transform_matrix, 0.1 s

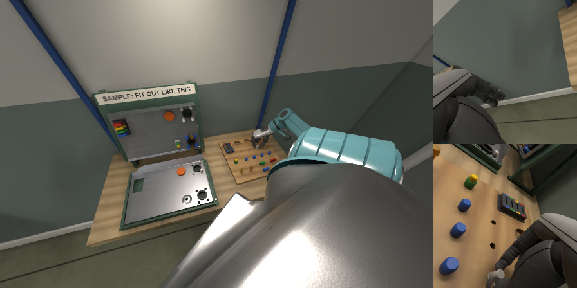R 268 -637 40, 0 0 -100, 86 52 0, 4, tips 15 31 124, 16 57 126, 6 44 74. L 362 302 255, 0 0 -100, -100 0 0, 96, tips 15 12 123, 21 -106 124, 4 -106 125. Base. Head -50 46. Camera 84 -61 634, 45 -53 -72, -76 -65 0
right matrix: -0.516 0.857 0.000 0.268 0.857 0.516 -0.003 -0.637 -0.002 -0.001 -1.000 0.040; gripper: 0.004; thumb: 0.015 0.031 0.124; index: 0.016 0.057 0.126; middle: 0.006 0.044 0.074
left matrix: -0.001 -1.000 -0.002 0.362 -1.000 0.001 -0.001 0.302 0.001 0.002 -1.000 0.255; gripper: 0.096; thumb: 0.015 0.012 0.123; index: 0.021 -0.106 0.124; middle: 0.004 -0.106 0.125
base: 0.000 0.000 0.000
head: -0.869 0.804

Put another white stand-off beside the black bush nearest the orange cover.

right matrix: -0.516 0.857 0.000 0.268 0.857 0.516 -0.003 -0.637 -0.002 -0.001 -1.000 0.053; gripper: 0.000; thumb: 0.015 0.035 0.124; index: 0.016 0.054 0.126
left matrix: -0.001 -1.000 -0.003 0.362 -1.000 0.001 -0.001 0.302 0.001 0.003 -1.000 0.255
